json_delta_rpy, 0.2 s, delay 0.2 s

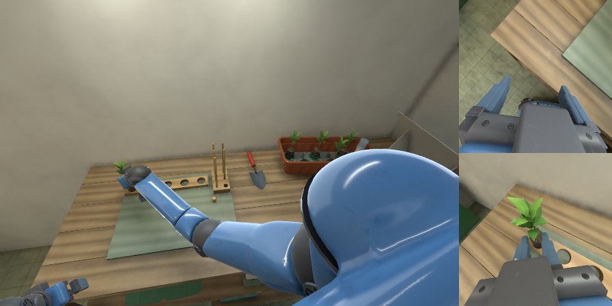R 792 -56 135, 75 13 -64, 17 -99 0, 25. L 469 221 148, 43 0 -91, 0 -100 0, 94. Base. Camera 95 -51 792, 57 -46 -68, -62 -78 0

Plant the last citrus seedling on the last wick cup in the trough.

{"right": {"position": {"x": 11.7, "y": 1.8, "z": -9.9}}}
